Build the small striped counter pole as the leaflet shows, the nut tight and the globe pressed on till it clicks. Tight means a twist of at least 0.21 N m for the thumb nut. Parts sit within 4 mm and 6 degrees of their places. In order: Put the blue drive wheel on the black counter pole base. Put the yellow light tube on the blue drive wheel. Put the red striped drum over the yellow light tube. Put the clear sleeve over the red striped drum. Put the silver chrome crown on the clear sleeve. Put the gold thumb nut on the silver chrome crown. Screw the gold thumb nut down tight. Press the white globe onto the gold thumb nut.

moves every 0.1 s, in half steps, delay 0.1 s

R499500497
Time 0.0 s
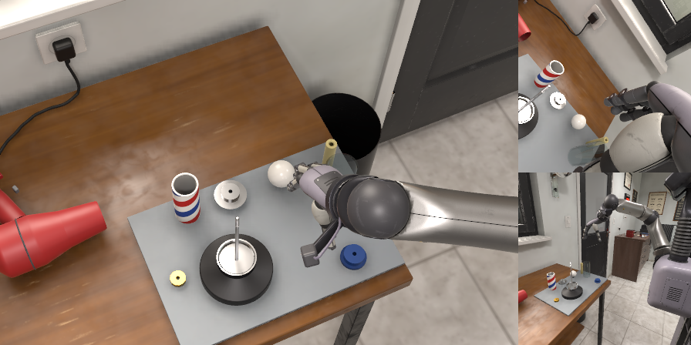C561 R524759374500600500453500588081t513490603i518589604m503590605r489590602e610728345

B504496500
B513487500
R501500504 B523477500
B528472500
B526475500
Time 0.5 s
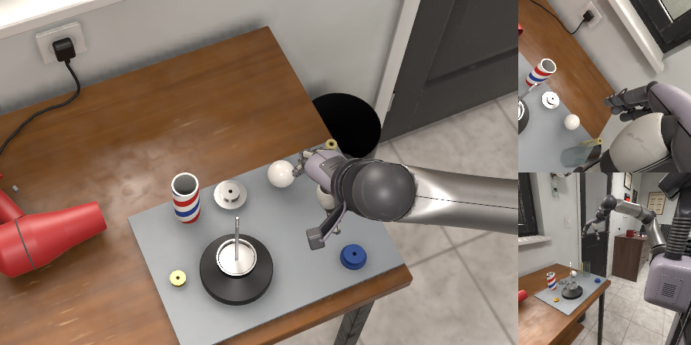C561 R526758379500600501453499588081t513490603i518589604m503590605r489590602e612728352

B517484500
hold
hold
hold
hold
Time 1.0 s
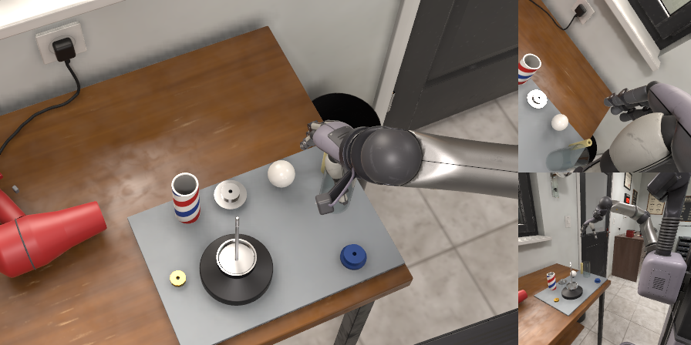C561 R529758390500600500453500588081t513490603i518589604m503590605r489590602e615728362

hold
hold
hold
hold
hold
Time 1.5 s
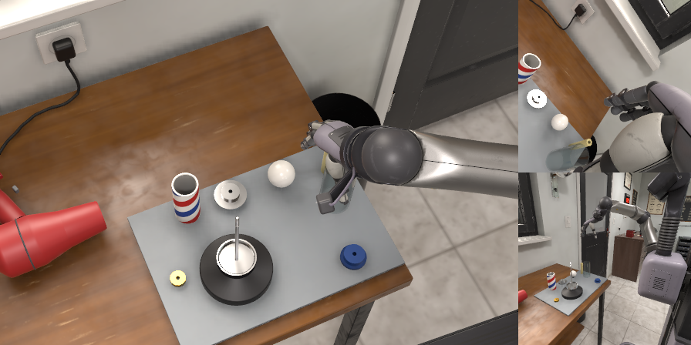C561 R529759391500600500453500588081t513490603i518589604m503590605r489590602e615728362

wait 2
Ri499500500m500490501r500495501
Ri497500500m500463490r500472498
Ri496500500m501451469r501448478
Ri496500500m502463462r502454460
Rm501484471r501475459
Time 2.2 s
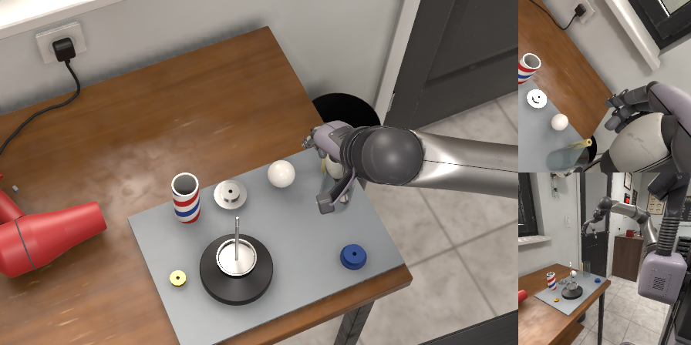C561 R529759391500600500453500588074t513490603i516589604m503563601r490570602e615728362

Rr501494477
Rm500498494
Rm500500496r500500496
hold
R494500500499500502500
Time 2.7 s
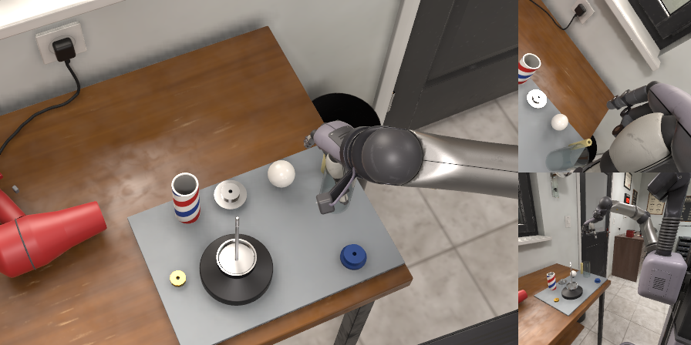C561 R529759391500600500453500588061t513489603i513589604m505536564r492533558e615728362

R485500501499498508500r500500499
R472498501501496515500
R459496502500494523500e497500501
R446494502500494530500e496498501
R435492502497492537500e494500500
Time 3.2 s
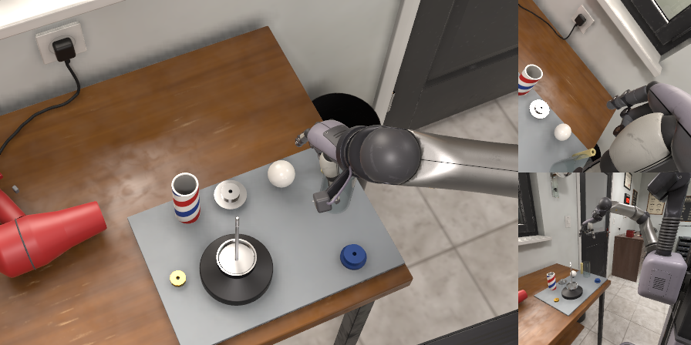C561 R525759391493600500451497587061t513489603i513589604m505537562r491534556e614729363

R427486503496490545500e494502504
R421480506498488552500e496504505
R423472508499488557500e498504506
R427464514501486562500e500504506
R437454522506486566500e504506506
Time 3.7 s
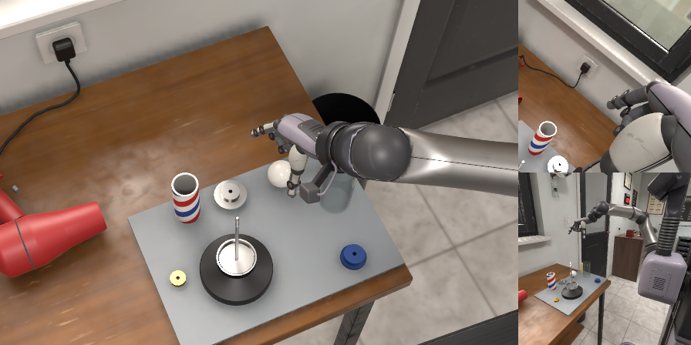C561 R509755393461592497449482584061t513489603i513589604m505537562r491534556e613729364

R452448532512484568500e511506504
R476448538519478564500e518506502
R499456538525474554500e527506501
R523476530529468538500e532508499
R538498518529464521500e537510498
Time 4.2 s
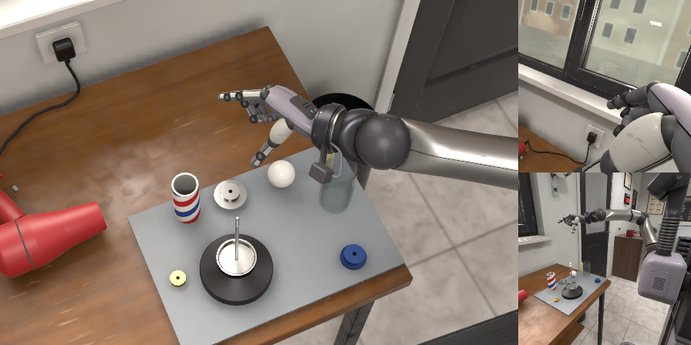C561 R499744400425566496454451574061t513489603i513589604m505537562r491534556e615730365

R549526507526462505500e537512498
R558550498520460492500e539512499
R567574492514460479500e537512498
R575592487507460469500e536510496
R584606485502462458500e532510494
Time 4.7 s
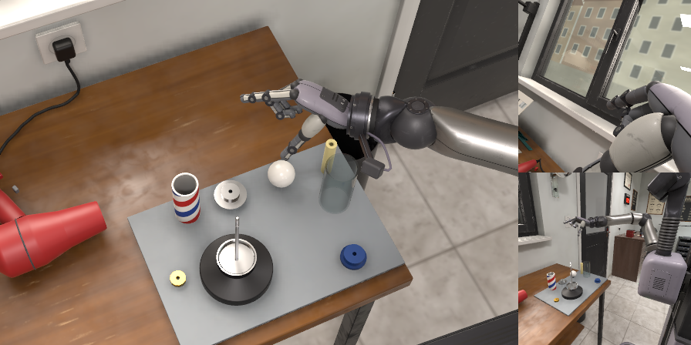C561 R510750402424563486439438550061t513489603i513589604m505537562r491534556e623733364

R590614486496468452500e529510496
R596614488493472449500e527510495
R600610489492478446500e525510496
R597602490489482447500e521508495
R594590493490488450500e518508496
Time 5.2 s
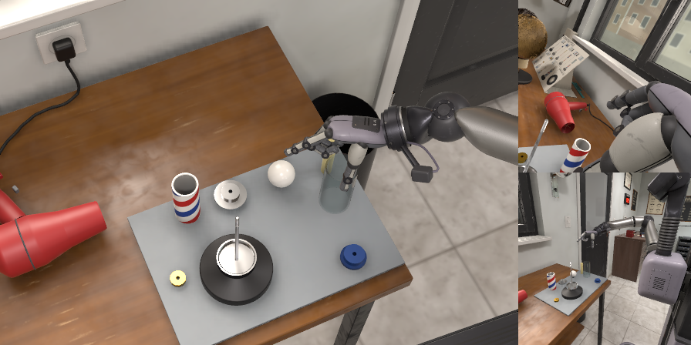C561 R530774399453583469413463533061t513489603i513589604m505537562r491534556e630735364

R585576494491492454500e514506497
R572562496493494461500e511504498
R557546495493496468500e507504498
R540532495495496477500
R524518498497498486500
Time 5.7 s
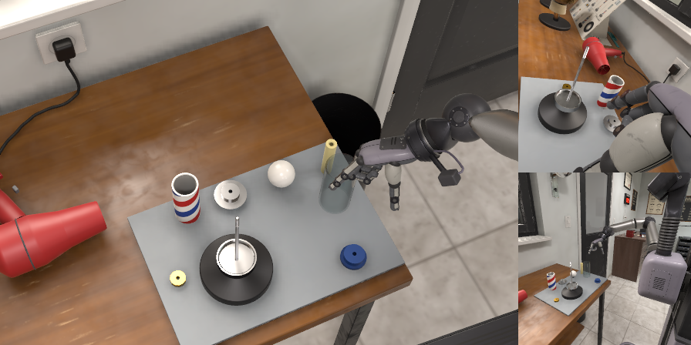C561 R549790397482590461404494529061t513489603i513589604m505537562r491534556e634737363

hold
hold
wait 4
R497498497
hold
hold
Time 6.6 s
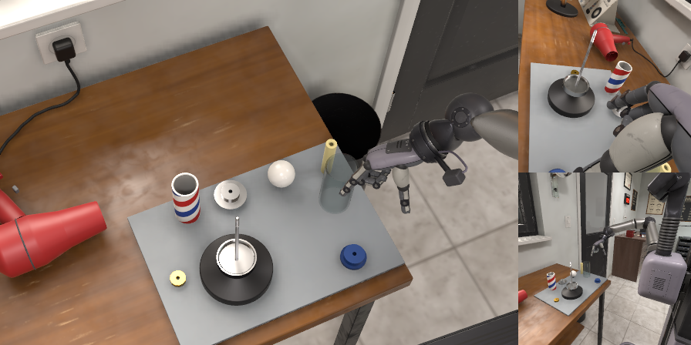C561 R552793397488590459404500528061t513489603i513589604m505537562r491534556e634737363

R497498497
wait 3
R499518497500504500500t500507501i500488501
R501542498500510500500t500512501i500484501
R503580497500518500500t500513501i500487501
R504608495502526501500t500510500
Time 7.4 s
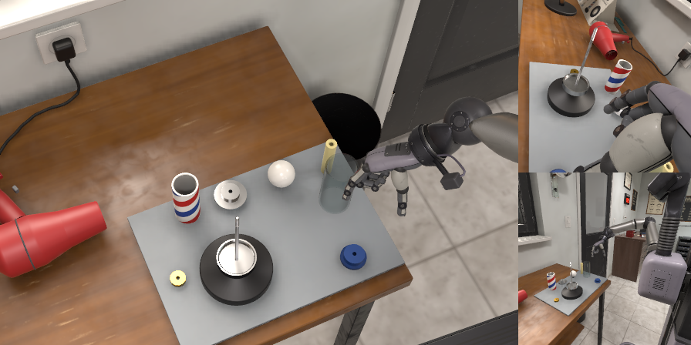C561 R552795397487590459405500530049t513496604i513578605m505537562r491534556e634737363

R505626493503530499500t500504500i500495500
R505630493503532499500t500503500i500499500
R505620493501528498500t500504500i500498500
R505604493500524500500t500502500i500501500
R504578495500518500500i500501500
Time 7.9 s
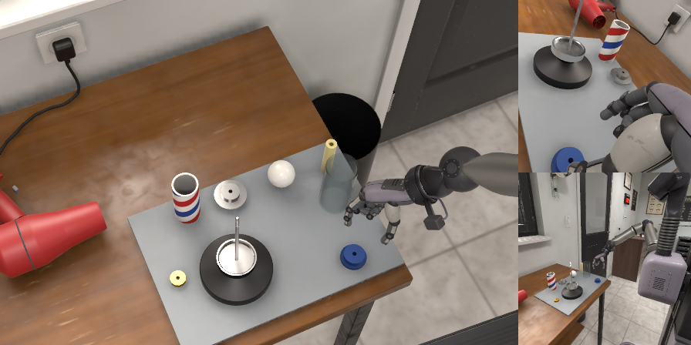C561 R553820396480591463413500549035t513506605i513571605m505537562r491534556e635742367

R501554496t500499500
R499530497502506501500
hold
hold
hold
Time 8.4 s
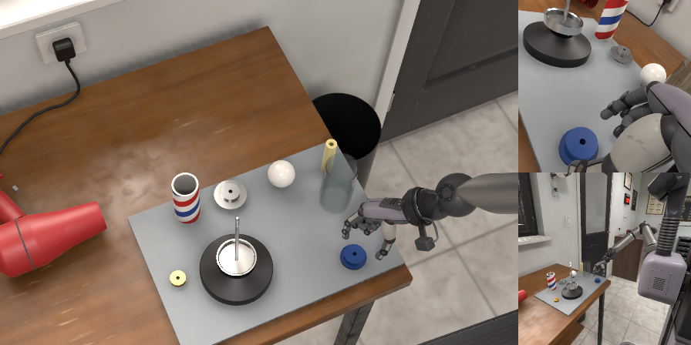C561 R553832396476591465417500556035t513506605i513572605m505537562r491534556e635747371

hold
R492510497
R486522497
R484532498
R487536500t500504500i500496500
R492534499t500505500
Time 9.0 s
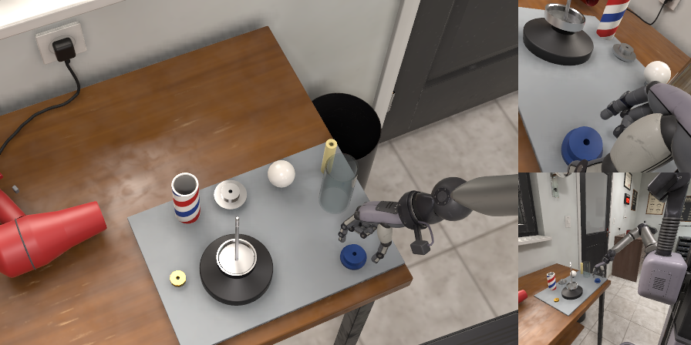C561 R552834395476591465417500556036t513506605i513572605m505537562r491534556e633749374

R496528499i500496500
Rt500504500i500495500
Rt500504500i500495500
R499500497501500498500t500504500i500495500
Rt500504500i500495500
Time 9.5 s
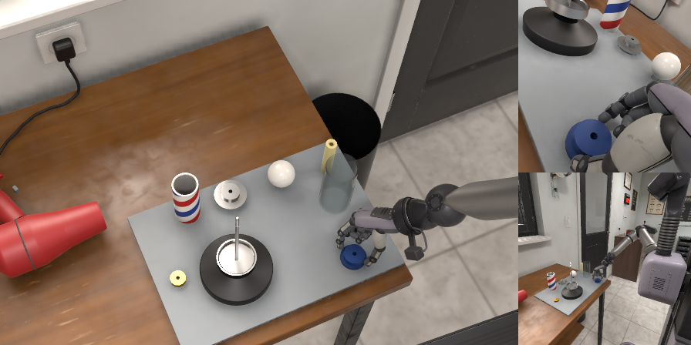C561 R551840396476591465417500556026t513512605i513565605m505537562r491534556e632753376

Rt500504500i500494500
R500500500t500504500i500494500
Rt500503499i500496499
Rt500507499i501493498m501500498r500500498
R499488497t500512498i501489497m501500497
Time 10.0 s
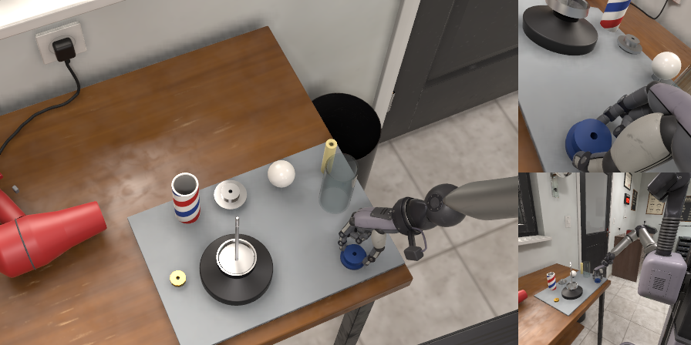C561 R551840396477591465417500556021t513515605i513561606m505537562r491534556e632752376

R498470499r500500497
R491440497500498500500t501512498i501489498m500500497
R480410495500494500500r500500498
R466388494500492500500m500500497r500500498
R454378492500492500500
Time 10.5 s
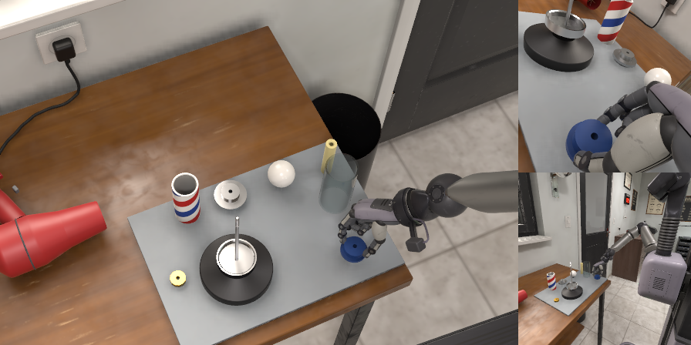C561 R549830395477591465416500554020t513516604i513560605m506537558r491534552e631747373

R439378491500492500500m500500497r500500498
R429380490500492500500
R419384488500492500500m500500498r500501498
R414390486500492500500
R407396486499490502500m500501498r500501498
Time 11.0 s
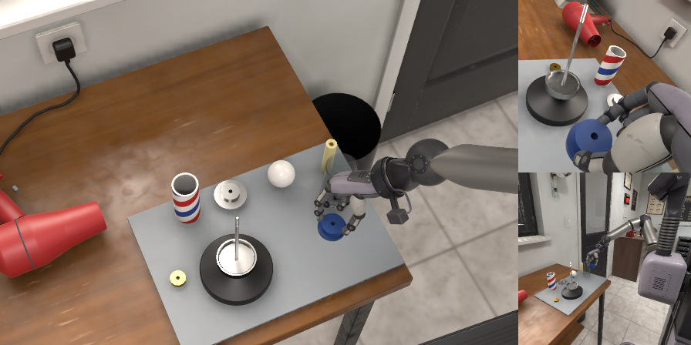C561 R536805394480591464413500549020t513516604i513560605m506537554r491534549e623734365

R399404485499490502500
R393414485499492502500
R385424482500492500500
R388444481500492500500r500501499
R396466482500492500500
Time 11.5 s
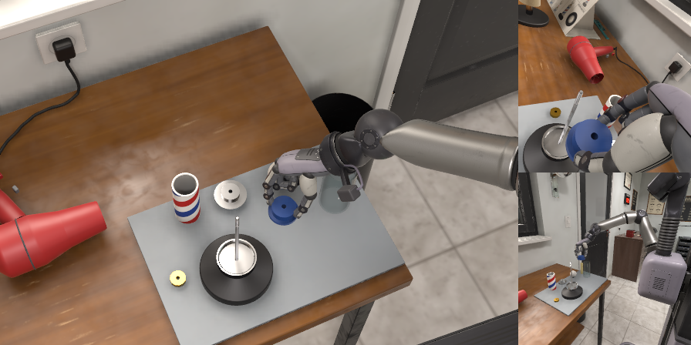C561 R516787391482591463410500544020t513516604i513560605m506538552r491535548e607728363

R414486484
R438500490
R462506493499498502500
hold
hold
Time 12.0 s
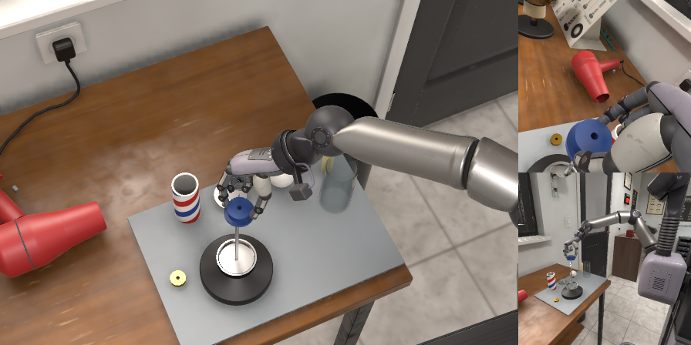C561 R499784389484591462409501541020t513516604i513560605m506538552r491536547e593729363

hold
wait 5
R501504498
R501510498
R501514498
R499516497
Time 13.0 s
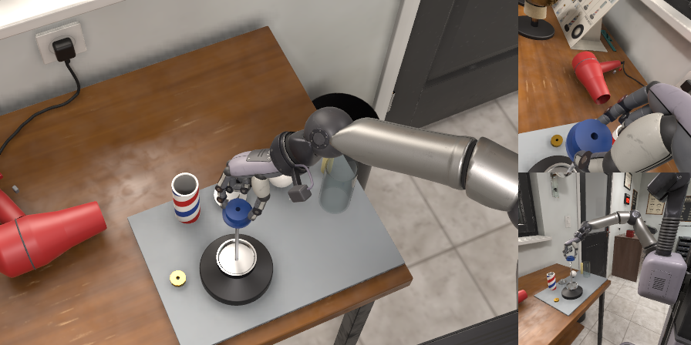C561 R499785389483591461408500540020t513516604i513560605m506538552r491536547e592729364

R499516497
R499516497
hold
hold
hold
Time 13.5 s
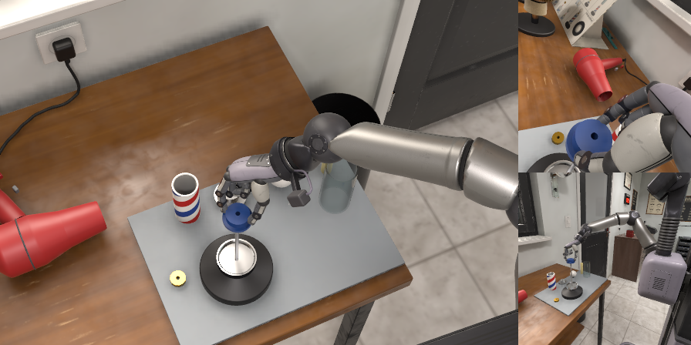C561 R499788388483591461408500540020t513516604i513560605m506538552r491536547e592730365

hold
R501516498
R501534498
R501558498
R499576497
R499586497
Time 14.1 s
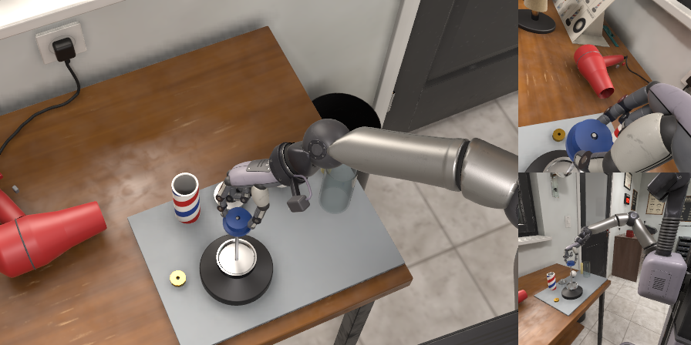C561 R499792388483591461408500540020t513516604i513560605m506538552r491536547e592732367

R499592497
R501592498
R501592498
R501586498
R499578497
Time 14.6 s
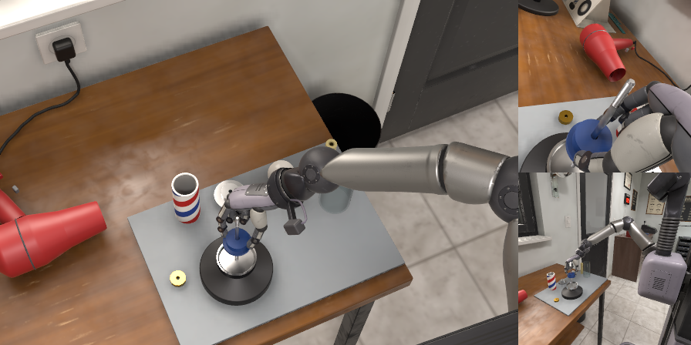C561 R499812388483591461408500540020t513516604i513560605m506538552r491536547e590739374

R499562497
R499546497t500509498i501491498
R501532498t500503500i500497500
R501522498t500499500i500501500
Rt500498500i500502500
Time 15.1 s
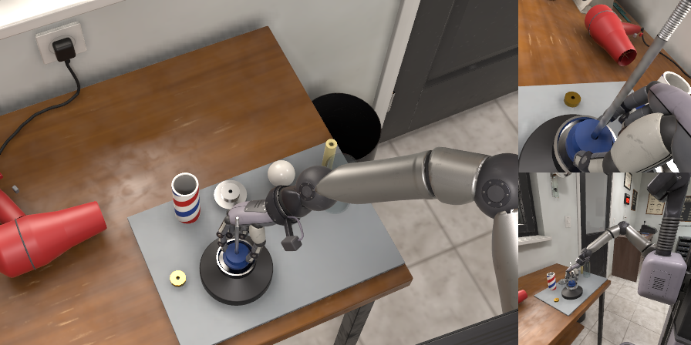C561 R499825388483591461408500540021t513516604i512560605m506538552r491536547e588747378

Rt500497500i500503500
R499500497t500496500i500504500
Rt500497500i500504500m500499504r500499504
Rm500498506r500498505
Rm500499507r500498506
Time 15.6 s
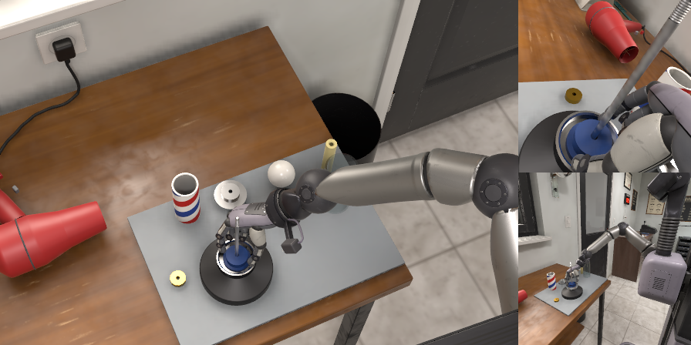C561 R499827388483591461408500540027t513512605i512566605m506538553r491536548e588748379

R501490498i500502500m500500505r500499505
R501474498m500500504
R499448497503500499500t500503500i500497500r500500502
R499418497t501508499i501492499m499500500r500501500
R499394497505498498500t500503500i500497500m500500501r500500501
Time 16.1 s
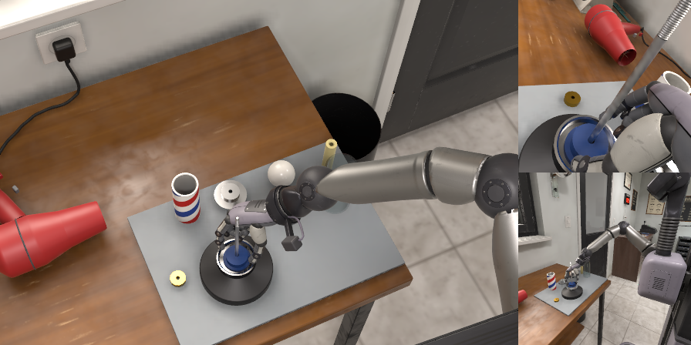C561 R499824389483591462409500540027t513512605i512567605m506536562r491534555e588745378

R499376497505496498500t500503500i500497500
R501368498505496498500t500499500i500501500
R502366501505496498500
R515380516505496498500t500499500i500501500
R536404543507496498500
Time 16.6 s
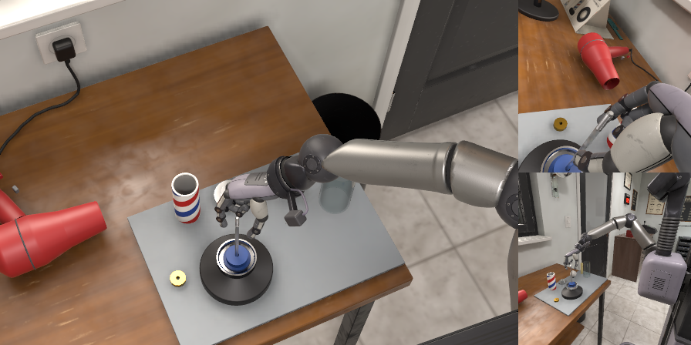C561 R499799389485592465408500539021t513516604i513562605m506536563r491534556e591733368

R558438570507496498500
R575472588505496498500
R581502595505496498500
R582522597505496498500
R581536595505496498500
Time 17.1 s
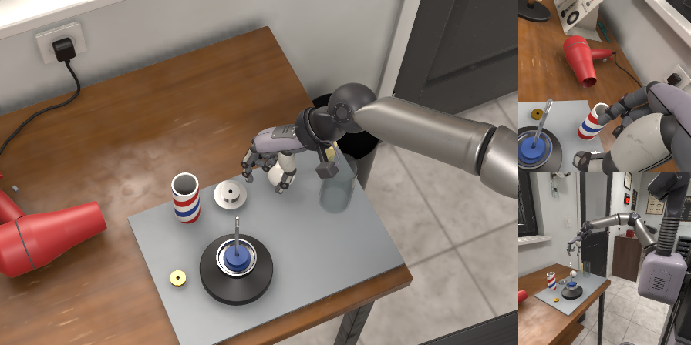C561 R511787403487594468407500536022t513515604i513563605m506536563r491534556e598732369

R581544595505496498500
R578550592508496496500
R576554589508496496500
R575558586508496496500
R572562583505496498500
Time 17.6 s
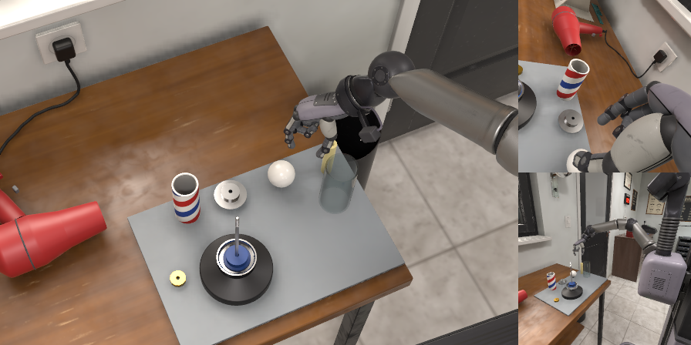C561 R528796423490595472406500533022t513515604i513563605m506536563r491534556e605742377

R563562574505496498500
R552562561505496498500
R538554543
R524542528
R512526513503500499500
